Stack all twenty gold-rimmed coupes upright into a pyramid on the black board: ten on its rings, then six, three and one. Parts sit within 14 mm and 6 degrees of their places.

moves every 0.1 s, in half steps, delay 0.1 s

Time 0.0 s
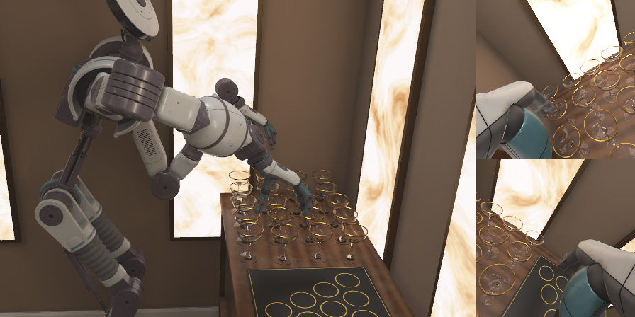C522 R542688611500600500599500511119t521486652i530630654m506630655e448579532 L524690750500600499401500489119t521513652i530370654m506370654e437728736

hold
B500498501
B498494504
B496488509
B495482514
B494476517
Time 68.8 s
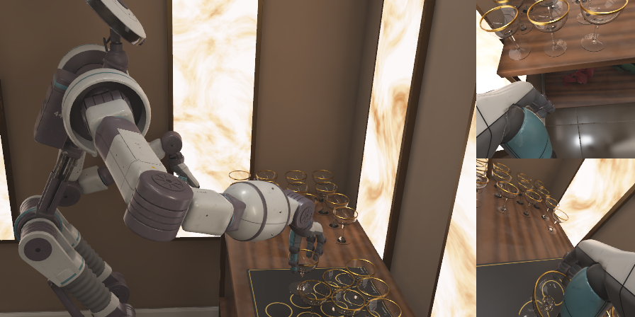C522 R558717586500600500563500578074t521510653i530605655m506604654e467626490 L453746723469586460419454463119t521514652i530370654m506370654e343727717

Rt502512500i499491500
R500500500500502500500
R503514492
R506530487
R506536487
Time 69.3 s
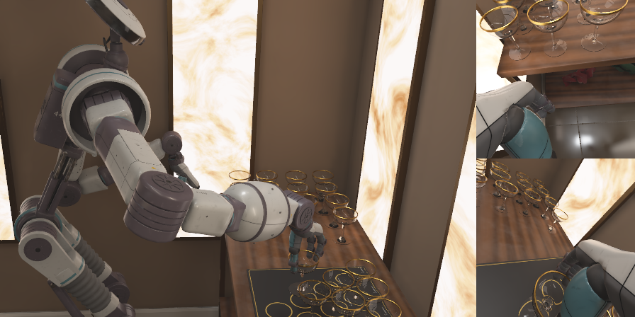C522 R559718585500600500563500577074t522510653i530605655m506604654e467627491 L452746723469586460419454463119t521514652i530370654m506370654e343727717

R506530489
R503522494
R500514500
R500506500
hold
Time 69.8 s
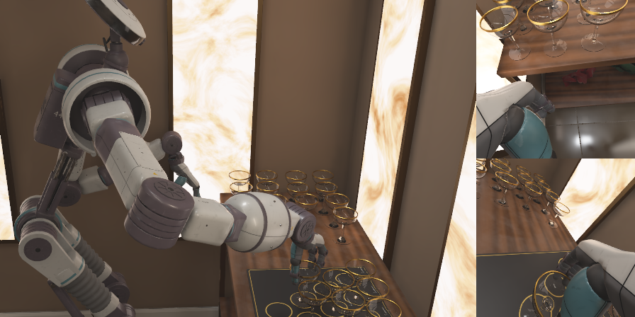C522 R560725583500600500563500577074t522510653i530605655m506604654e467630491 L452746723469586460419454463119t521514652i530370654m506370654e343727717

Rt500513500
hold
R500506500t500509500i500494500m500498500
R500504500t500503500i500498500m500499500
Rt501500500i500501500m500501500
R500502500t500499500
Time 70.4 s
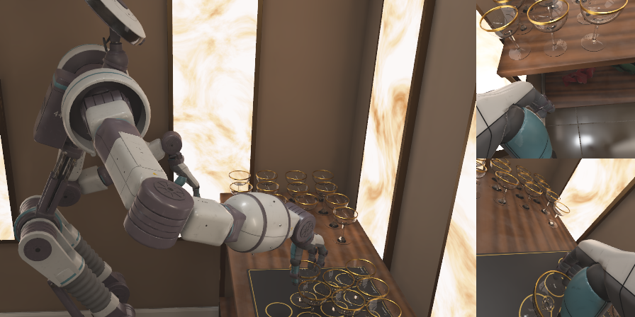C522 R560726583500600500563500577075t522509653i530605655m505604654e467630491 L452746723469586460419454463119t521514652i530370654m506370654e343727717

Ri500501500m500501500
Rt500499500i500501500m500501500
R500498500t500497500i500503500m500503500
Rt500493500i500507500m500508500
R500498500t500490500i500510500m500511500
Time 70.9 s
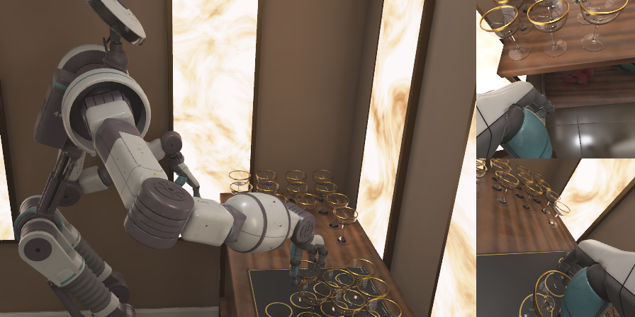C522 R560726583500600500563500577081t522506653i530608655m505607654e467630491 L452746723469586460419454463119t521514652i530370654m506370654e343727717

R500496500t500490500i500511500m500512500
R500492500t500490500i500510500m500511500
R500478500t500491499i500510499m500511500
R502460502t500493499m500508500
R506442515i500504499
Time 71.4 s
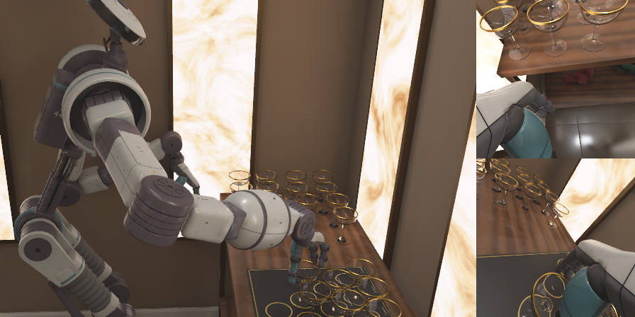C522 R560722583500600500564500577115t522490653i530626654m505625654e467629491 L453746723469586460419454463119t521514652i530370654m506370654e343727717

R514432530
R529436554i500501500
R540448576
R546464593500502500500e556608552
R551476600
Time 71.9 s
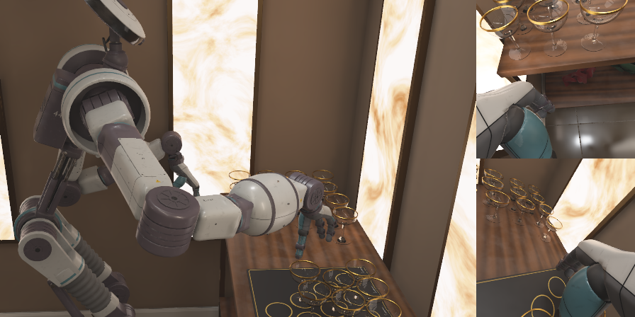C522 R566707597500600500563500577119t522487652i530629654m505628654e471637494 L452746723469586460419454463119t521514652i530370654m506370654e343727717

R551484602
R551488604
R551494604500502498500
R551498604
R549502601500502498500
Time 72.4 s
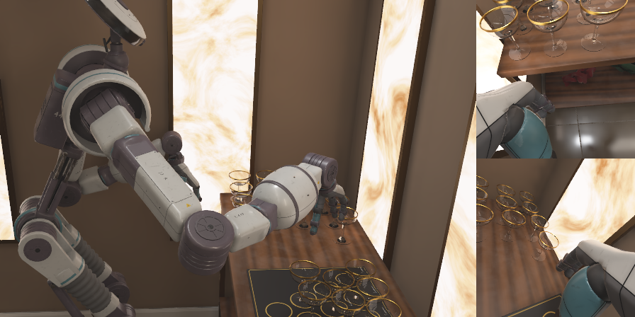C522 R580704624499600500564500576119t522487652i530628654m505628654e489662515 L452746723469586460419454463119t521514652i530370654m506370654e343728717

R551504604
R551506604500502498500
R549508603
R549512601500502498500
R549516601
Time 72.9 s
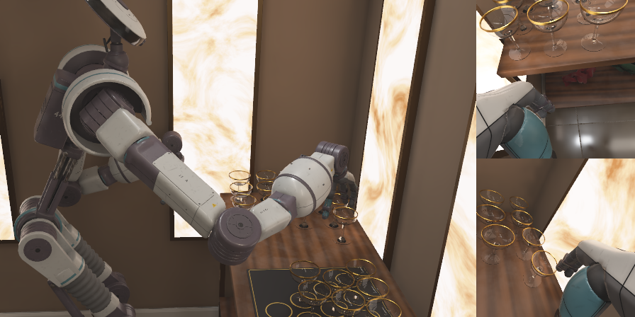C522 R593705651499600500565500576119t522487652i530628654m505628654e506673542 L453746723469586460419454463119t521514652i530370654m506370654e343728717

R549524599
R548530595500502498500
R540538580
R530542563e516506563
R519542537
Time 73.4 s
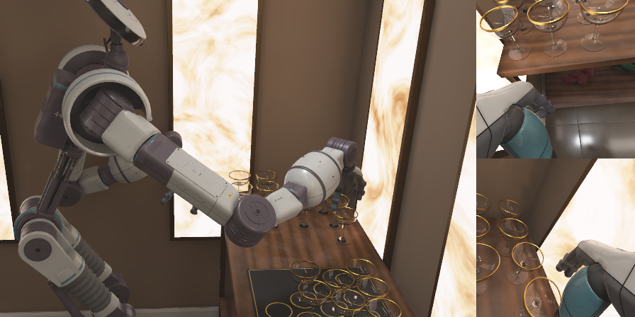C522 R605712676499600500566501575119t522487652i530628654m505628654e516676569 L453746723469586460419454463119t521514652i530370654m506370654e343728717

R510532515
R502524500
R500510498
hold
hold
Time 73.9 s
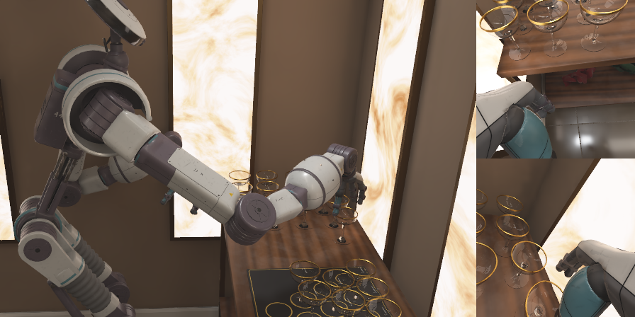C522 R607718679500600500566500575119t522487652i530628654m505628654e516678575 L452746723469586460419454463119t521514652i530370654m506370654e343727717

R500524498t500504501i500498500m501498500
R501544496t500508501i500495501m501495500
R500550498t500510501i500492500m500491500
R502538500t499510500i500491500m500490500
R500522502t499510500i500491500m500489500
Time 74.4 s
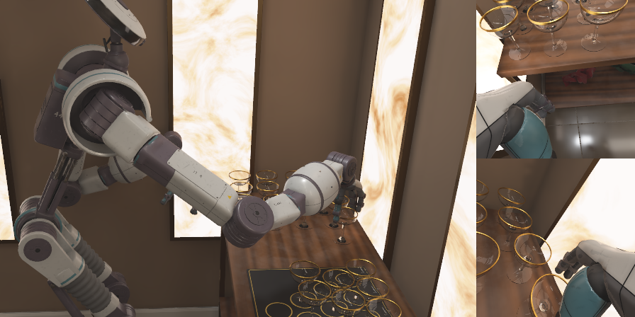C522 R607726679500600500566500575103t522497654i530620655m506621654e515680575 L452746723469586460419454463119t521514652i530370654m506370654e343727717

Rt500510500i500491500m500490500
Rt500510500i500490500m500490500
R500500498t500510500i500489500m500489500
Rt500497500i500496500m500495500
Rt500498500i500501500m499500500
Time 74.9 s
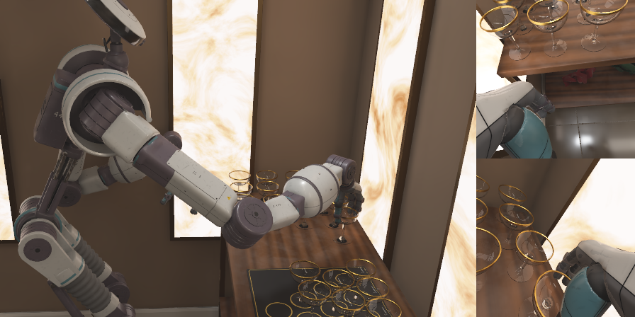C522 R607728679500600500566500575075t521510654i530606655m506604654e514681575 L452746723469586460419454463119t521514652i530370654m506370654e343727717

R500498500t500504500i500499500m500501500
R500484500t500510500i500495500m500498500
R498466498t501512500i500492500m500497500
R492444487500498500500m500496500
R480434469500496500500t501511499i500491499m500495499
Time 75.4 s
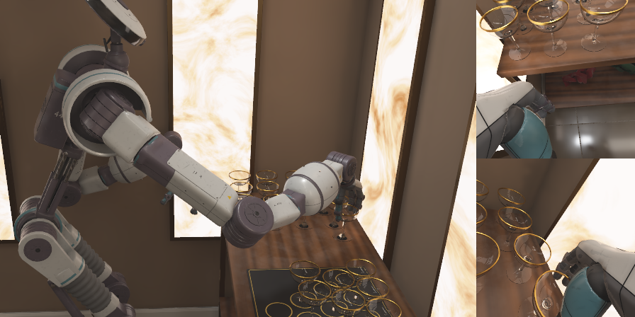C522 R607723678500600500566500575073t521511654i530605655m506604655e515680575 L453746723469586460419454463119t521514652i530370654m506370654e343727717

R467434443500492500500
R456440425500488502500e485476415
R451446415500486502500e479472404
R447452412500482502500
R444460410500480502500
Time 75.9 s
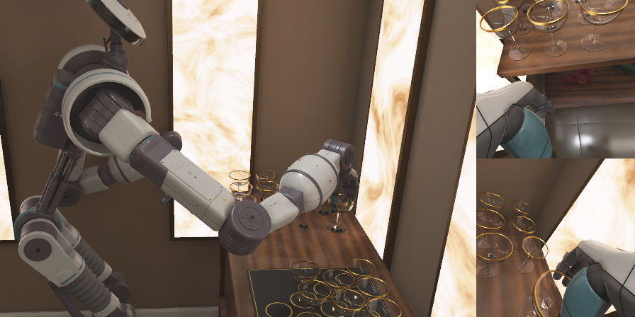C522 R597707662501600500559500581072t521511653i530604654m506603654e512675557 L453746723469586460419454463119t521514652i530370654m506370654e343727717

R444460410500478502500
R444464408500478502500
R444466408500476502500
R442468405499476504500
R444468406499474504500
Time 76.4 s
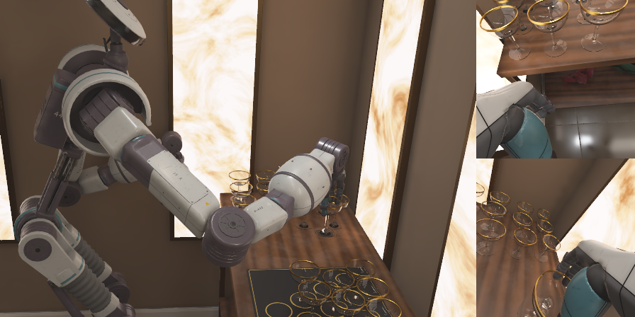C522 R582697638501600500542499591072t521511653i530604654m506603654e502667532 L452746723469586460419454463119t521514652i530370654m506370654e343727717

R444470406500474502500
R444472406500474502500
R442474405500474502500e448440424
R442474405499472504500e447432428
R442476405499472504500
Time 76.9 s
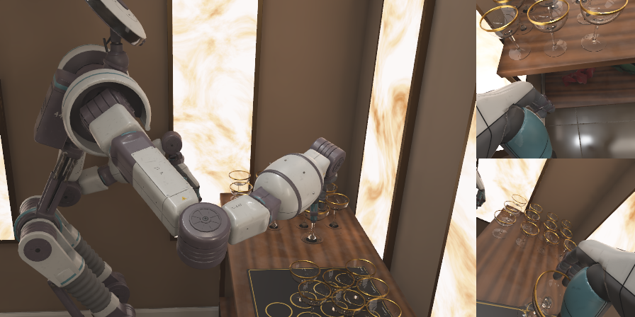C522 R567690613501600500519500598072t522511653i530604654m506603654e488654511 L452746723469586460419454463119t521514652i530370654m506370654e343727717

R442478405500474502500
R442484405500474502500
R442486403500474502500
R440492403499474504500
R442500405499476504500
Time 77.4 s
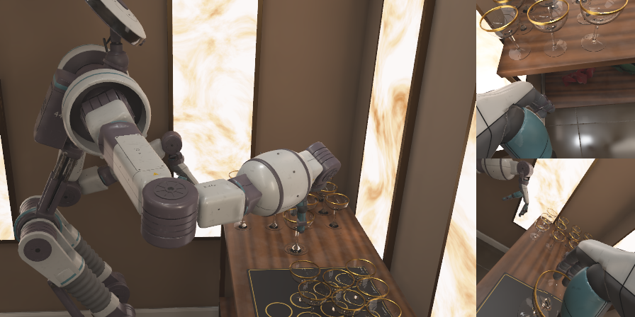C522 R551685588501600500496500600072t522511653i530604654m506603654e472631494 L452746723469586460419454463119t521514652i530370654m506370654e343727717

R447512414500480502500
R454526425500482502500e467398492
R465544443500484502500e478454495
R481562461500486502500
R492584481500488502500
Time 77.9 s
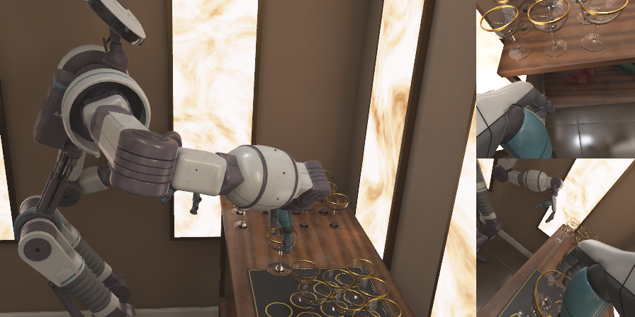C522 R539692569500600501479500598072t522511653i530604654m506603654e461602488 L452746723469586460419454463119t521514652i530370654m506370654e343727717

R499596494498488500500
R500592500498490500500
R500576502500492500500
R498556500
R498536500
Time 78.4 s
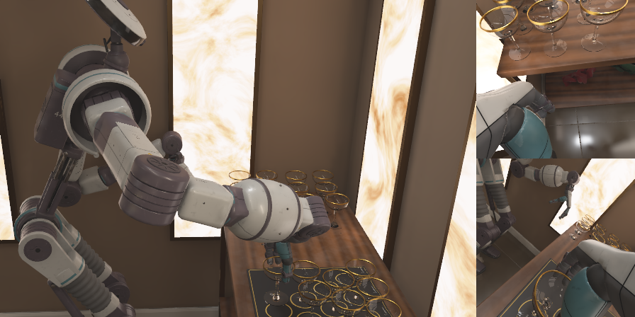C522 R539714568500600501470499595072t522511653i530604654m506603654e465616489 L453746723469586460419454463119t521514652i530370654m506370654e343728717

R500516500
hold
hold
hold
R506516501
R512532502
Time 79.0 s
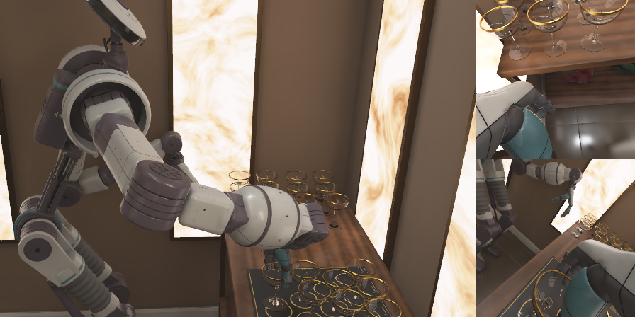C522 R539718568500600500470500595072t522511653i530604654m506603654e465620489 L452746723469586460419454463119t521514652i530370654m506370654e343727717

R512536502
R508528501
R504520503
R500514502
R500508500
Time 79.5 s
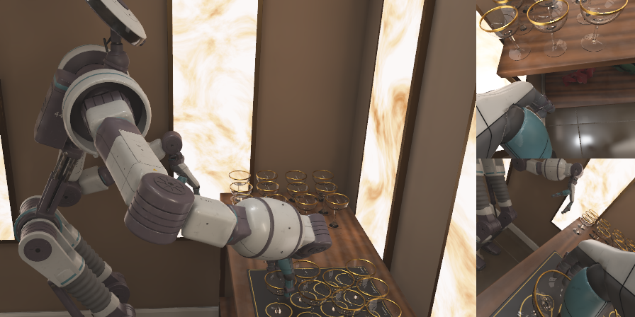C522 R541725568500600501470499595072t522511653i530604654m506603654e467628491 L453746723469586460419454463119t521514652i530370654m506370654e343727717

R500506500498500500500
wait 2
Rt500508500i499495500m501499500
Rt500503500i500498500m500499500
R500502500t500499500i500501500m500501500
hold
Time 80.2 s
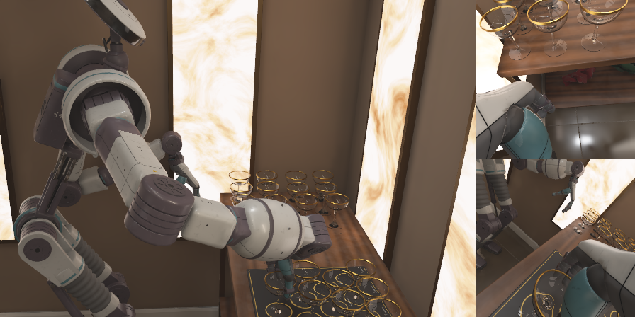C522 R541726568500600500470500595072t522510653i530604654m506602654e467628491 L452746723469586460419454463119t521514652i530370654m506370654e343727717

R500500500t500499500i500501500m500501500
Rt500499500i500501500m500502500
Rt500497500i500503500m500504500
Rt500493500i500506500m500508500
Rt500489500i500509500m500510500
R500498500t500490500i500510500m500511500
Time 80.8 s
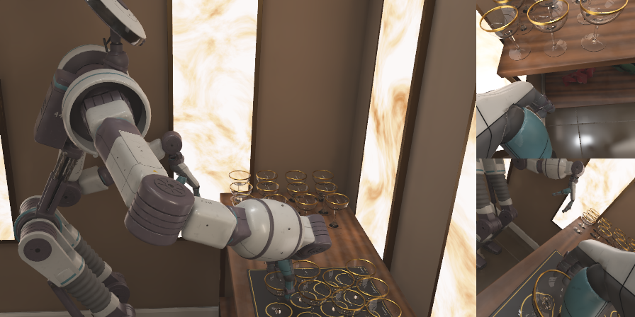C522 R541726568500600500470500595081t521506653i530608654m506607654e467628491 L452746723469586460419454463119t521514652i530370654m506370654e343727717

R500496500t500491500i500510500m500511500
R500492500t500492500i499510500m500511500
R500478500t500492500i499507501m500510501
R498460502
R496444516500502500500i500503500m500503500
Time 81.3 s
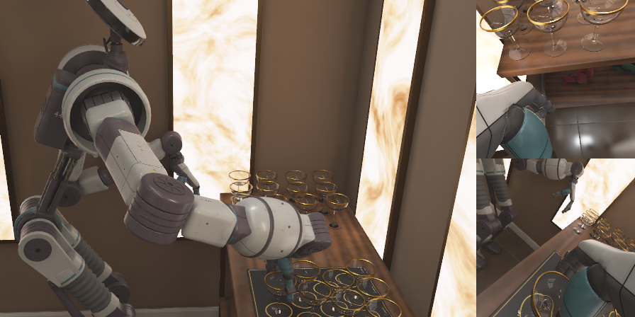C522 R541724568500600500470500595115t521490653i530625654m505625654e467627491 L452746723469586460419454463119t521514652i530370654m506370654e343728717

R493438535500504500500
R488440561500508500500
R485450585500514500500
R480464600500518500500
R479474608502522500500
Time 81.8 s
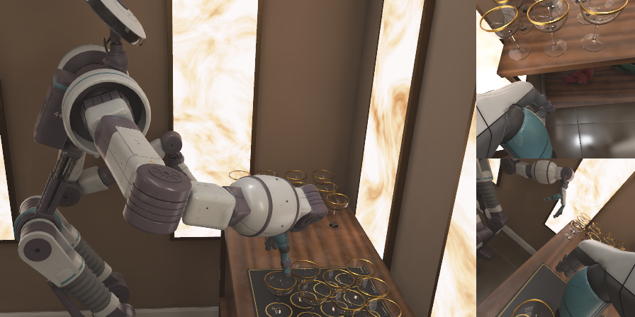C522 R539709580500600499476501597119t521488652i530626655m505628654e466622490 L452746723469586460419454463119t521514652i530370654m506370654e343727717

R479482610502524500500
R479488612502526500500
R479490612502528498500
R479494612502530498500
R479496612502532498500e535572539
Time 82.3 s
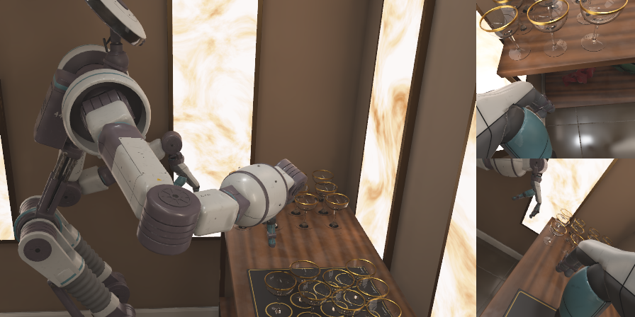C522 R533704610500600499498501600119t521488652i530626655m505628654e472637495 L452746723469586460419454463119t521514652i530370654m506370654e343728717

R479498612502532498500e540578550
R479502612502530500500e542586560
R479504612502530500500
R479504612500532498500
R479506612500532498500
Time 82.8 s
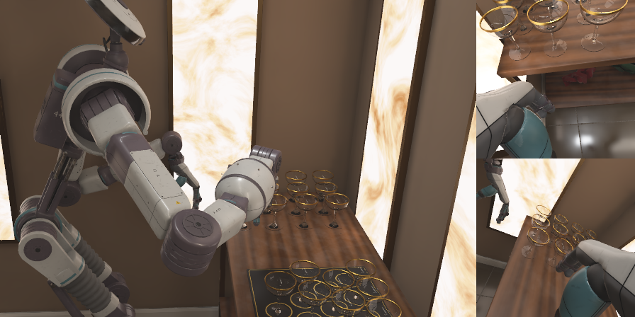C522 R528704640499600500526500597119t521488652i530626655m505628654e483659509 L452746723469586460419454463119t521514652i530370654m506370654e343727717

R479508612500530498500
R479510612500528500500
R479512612500526500500
R479516612500524498500
R479522610500522498500
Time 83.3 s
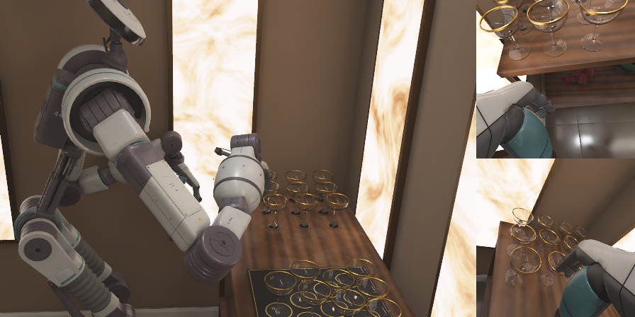C522 R522706670499600500550501586119t521488652i530626655m505628654e494684538 L452746723469586460419454463119t521514652i530370654m506370654e343727717

R478528606500520498500
R482536590500514500500
R484540571500508500500
R492538543
R495532522500502498500
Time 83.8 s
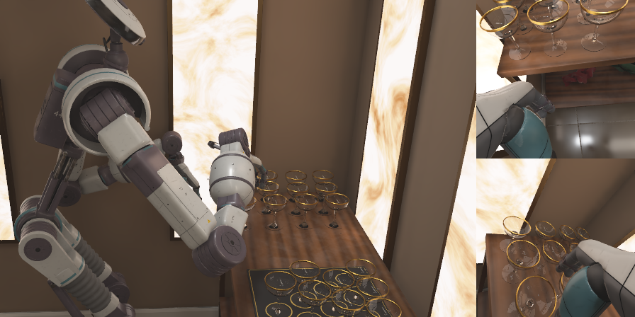C522 R517713695499600500563501578119t521488652i530626655m505628654e496699567 L452746723469586460419454463119t521514652i530370654m506370654e343727717

R497520506
hold
R500502500
hold
hold
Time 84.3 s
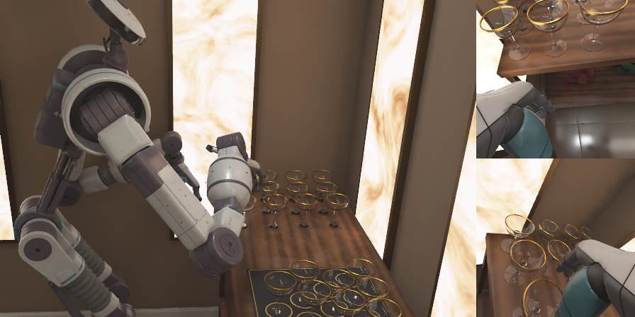C522 R516718698500600500564500577119t521488652i530626655m505628654e494702569 L452746723469586460419454463119t521514652i530370654m506370654e343727717

hold
R497522504t500506501i500498500m500496500e499502496
R495544507t500509501i500495500m500493500
R497550506t500511500i500493499m500490500
R497538504t500510500i500496498m500490500
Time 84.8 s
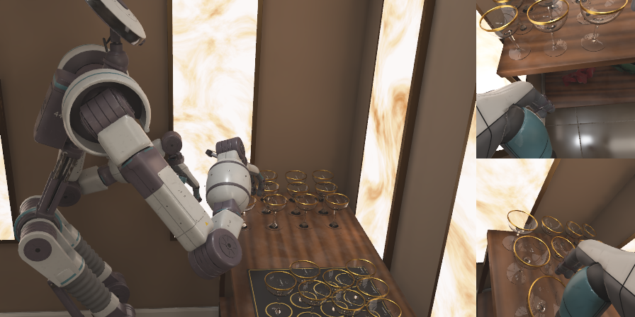C522 R516724699500600500564500577105t522496654i529619657m505623654e493703569 L452746723469586460419454463119t521514652i530370654m506370654e343727717

R500522502t500510500m500490500
R500508500t500510500i500496499m500490500
Rt500511500i500493500m500489500
Rt500499500i500490500m500495500
Ri500490500m500495500
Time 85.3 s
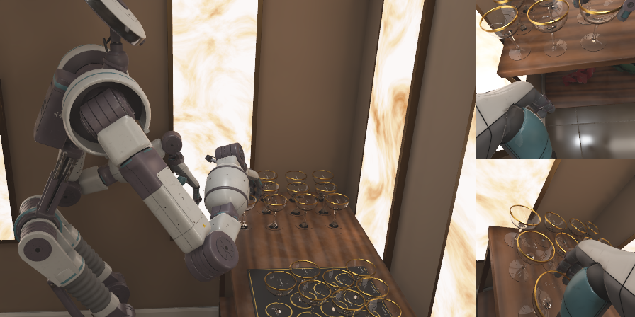C522 R516728699500600500564500577077t522511653i529610655m506606654e491704568 L452746723469586460419454463119t521514652i530370654m506370654e343727717

Ri501495500m501500500
R500496500t500502500i501500500
R500482500t500508500i500499500m500499500
R500462500t500513500i499495500m500497500
R500436500t501512500i499493500m500496500
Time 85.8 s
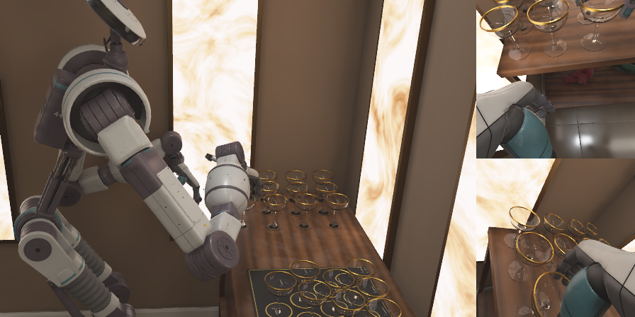C522 R516725699500600500564500577076t521509653i530606654m506605654e491704568 L452746723469586460419454463119t521514652i530370654m506370654e343727717

R498414500500498500500t501512500i500491500m500495500
R498400498i500490500m500495499e543466522
R503400494500496502500
R515412480498496502500
R526430459498494500500
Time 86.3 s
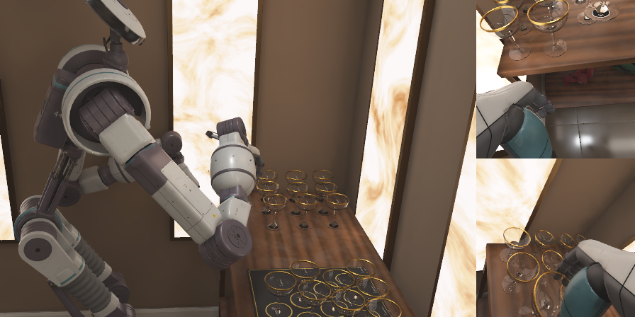C522 R516702698500600500562500578074t521510653i530605655m506604654e500697573 L452746723469586460419454463119t521514652i530370654m506370654e343727717

R541448437500494500500
R553462418500494500500
R561474409500494500500
R563486406500492500500
R563496406500492502500
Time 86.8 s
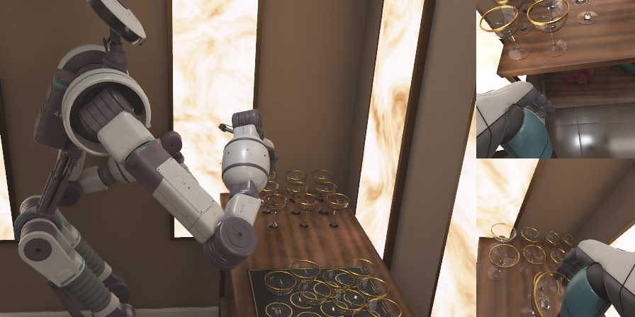C522 R529691679500600500558500582074t522510653i530605655m506604654e503687558 L452746723469586460419454463119t521514652i530370654m506370654e343727717

R563500406500492500500
R563504406498492500500
R561510405498492500500e469452413
R563512406500494500500e469452417
R563514406500494500500
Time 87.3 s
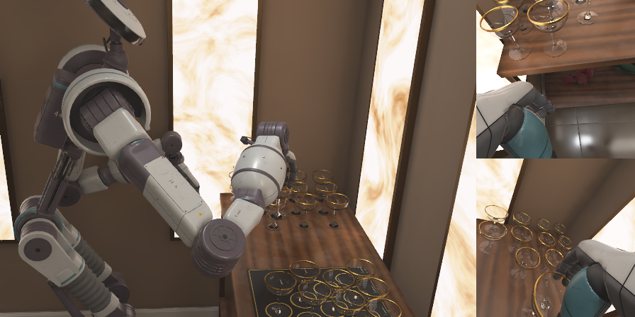C522 R546692654500600500551500586074t522510653i530605655m506604654e496676533 L453746723469586460419454463119t521514652i530370654m506370654e343727717

R561516405500492502500
R563516406500492500500
R563522406500494500500
R561524407498494500500
R561528409498494500500
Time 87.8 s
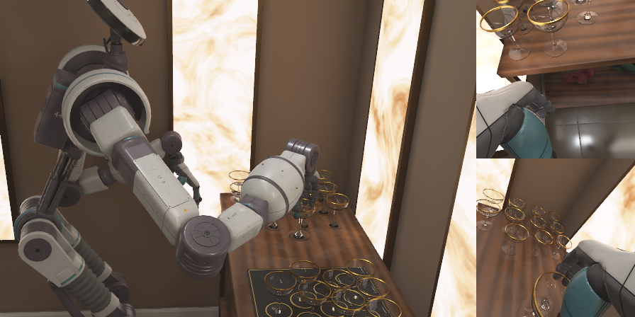C522 R562697628500600500546500589074t522510653i530605655m506604654e488665516 L452746723469586460419454463119t521514652i530370654m506370654e343728717

R560534411500494500500
R558542413500494500500
R553548418498496500500
R543556435498496500500
R530556454
